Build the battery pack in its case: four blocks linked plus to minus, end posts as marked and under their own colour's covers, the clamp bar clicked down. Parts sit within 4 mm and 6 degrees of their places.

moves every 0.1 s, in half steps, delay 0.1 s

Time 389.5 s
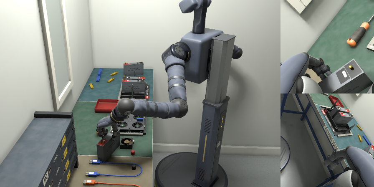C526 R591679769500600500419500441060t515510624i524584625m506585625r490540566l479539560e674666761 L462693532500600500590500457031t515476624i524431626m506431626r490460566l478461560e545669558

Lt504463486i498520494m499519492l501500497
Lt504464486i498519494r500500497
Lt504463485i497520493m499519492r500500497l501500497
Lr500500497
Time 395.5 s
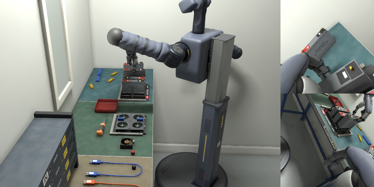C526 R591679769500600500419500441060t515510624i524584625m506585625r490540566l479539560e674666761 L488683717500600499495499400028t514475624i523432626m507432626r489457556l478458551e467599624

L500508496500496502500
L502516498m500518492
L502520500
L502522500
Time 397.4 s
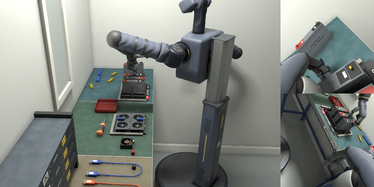C526 R591679769500600500419500441060t515510624i524584625m506585625r490540566l479539560e674666761 L489692717500600500497500400028t515475624i524432625m505432626r489457556l478458551e465603627

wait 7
L498504500t504470489i498516495m500516493
Lt501488497i499506499m500506498
Lt500501500i500499500m500499500
Lt499502500i500498500m500498500
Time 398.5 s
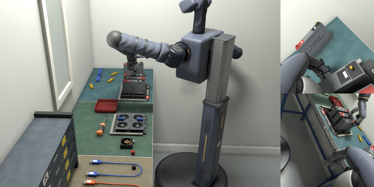C526 R591679769500600500419500441060t515510624i524584625m506585625r490540566l479539560e674665761 L489692717500600500497500400030t515476624i525432626m505431626r489457556l478458551e465604627

Lt499502500i500497500m500497500
Lt499503500i500495500m500496500
Lt499504500i499494500m501495500r500502503l500500502
Li499494500r500502506l501502505
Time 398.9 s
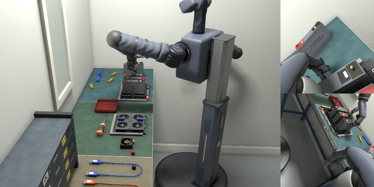C526 R591679769500600500419500441060t515510624i524584625m506585625r490540566l479539560e673666761 L488692717499600500498500400034t515478624i525429625m505428626r490458556l478458551e465604627

Li498494500r500501505l501503505
Li499494500m501498499r500500503l501502505
Li499494500m502499499r500500502l500500503
Li499493501r500500502l500500502
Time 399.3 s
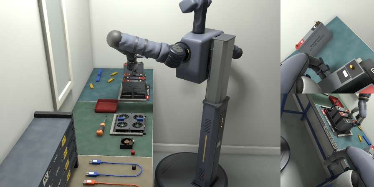C526 R591679769500600500419500441060t515510624i524584625m506585625r490540566l479539560e673666761 L488692716499600499498499400036t515478624i524428625m506426625r490459562l478460558e465603627

Li499493501r500500502l500500502
Li499493501m502500501r500500502
Lt499504501i498493500r500500502l501500501
Lt499505501
Li498492500r500500502
Re494510499 Lm502501500
Re480532498 Lt500504500i498491501
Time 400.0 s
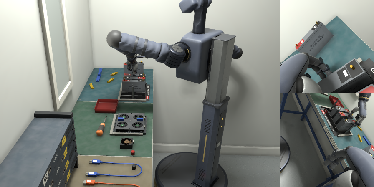C526 R591679769500600500419500441060t515510624i524584625m506585625r490540566l479539560e673666761 L488692716499600499498499400037t515479625i524428625m506425625r490459565l479461559e465603627

Re468548497
Re460552496 Li498491501m502502500
Re456552496
Re452552497 Li498491500
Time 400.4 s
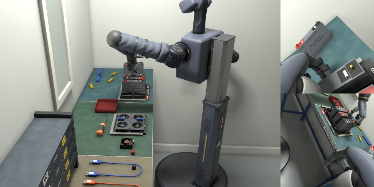C526 R591679769500600500419500441060t515510624i524584625m506585625r490540566l479539560e667675760 L488692716499600499498499400038t515479624i524427625m506425626r490459566l479461559e465603627

Re452548497 Lm503502499
Li498490500m503503499
hold
hold
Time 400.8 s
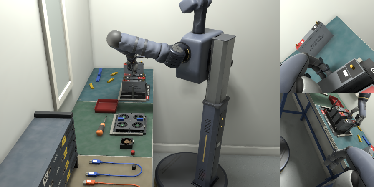C526 R591678769500600500419500441060t515510624i524584625m506585625r490540566l479539560e658684759 L488692716499600500498500400038t515479624i524427625m506426625r490459566l479461559e465604627

Li498489501
hold
hold
Lt500503501m503503500
Li497489500
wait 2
Lm503504499
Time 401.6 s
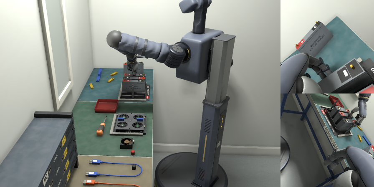C526 R591678769500600500419500441060t515510624i524584625m506585625r490540566l479539560e659683759 L488692716499600500498500400038t515479625i524427625m506426626r490459566l479461559e465604627

hold
Lt500503500
Lt500504499i497487500m503502499
R490500503500506500500 L500490502t500507499i496484499m504500499
R476500504500512500500e513482509 L500470500
R459502504500520500500e526462519 L491452491500496500500t500507500i497486499m503498500
R445502503500530500500e521456528 L482442476500492500500m502498500
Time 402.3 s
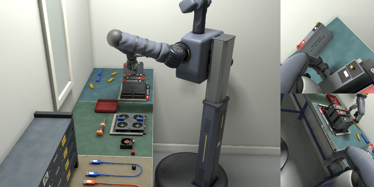C526 R588678769500600500417500445060t515510624i524584625m506585625r490540566l479539560e660682760 L488690716499600499497499400042t515480624i523421625m508427625r490459566l479461559e466601626

R436500502500536500500e503468532 L465456448500484500500t500500501m499499501
R428500501500538502500 L455478425500478498500t500497501i500508501
R426500501502538502500 L446492412500476498500t500496500i501512500m498500500
R427500503502538502500 L447496410500476500500i501512501
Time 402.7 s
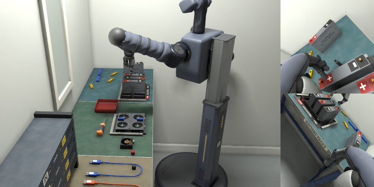C526 R575679770501600500406501467060t515510624i524584625m506585625r490540566l479539560e661674768 L482680706500600500508500400051t515484625i522412625m508425625r490459566l479461559e470597610

R429500505500538502500 L449498410500476500500i501506500
R429500505500538502500 L448498412498476500500i501503500m499500500
R427498505500538502500e436498542 L446498412498476500500i501501500e546572398
R427500503500538502500e418520532 L447498410498476502500
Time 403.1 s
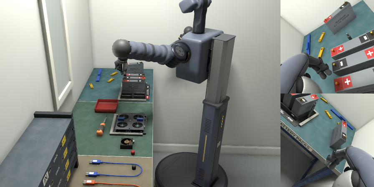C526 R560679771501600500400501495060t515510624i524584625m506585625r490540566l479539560e653668778 L470680686500600500527500404042t515482624i523424625m507425625r490459566l479461559e477606586

R427500503502538502500e407530523 L447500408498474502500
R427500503502538502500 L447498410500474500500
R429500505500538500500 L446498412498476500500
R429500505500538500500 L447498410498476500500e559600468
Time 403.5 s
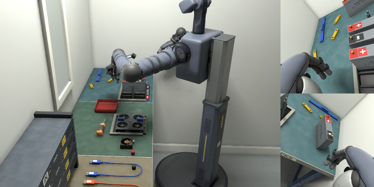C526 R541680771500600500404500528060t515510624i524584625m506585625r490540566l479539560e627675784 L457679663500600501547501412042t515481624i524425626m506425625r490459566l479461559e494637564

R429500505502538500500 L445498410498476502500
R429500503502536500500 L445500408498474502500
R432500501500536502500 L445498408498474500500
R431502503500538502500 L445498408498476500500
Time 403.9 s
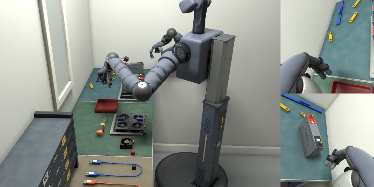C526 R526680772500600500416500554060t515510624i524584625m506585625r490540566l479539560e605678782 L446679644500600501563500422042t515481624i524425626m506425625r490459566l479461559e505653561

R429502503502538500500 L448496412498476500500
R429502503502536500500 L452496419498476500500e521512494
R429502503500536500500 L460498434498482502500e513504495
R431500503500538500500 L472498455500488502500e508502497
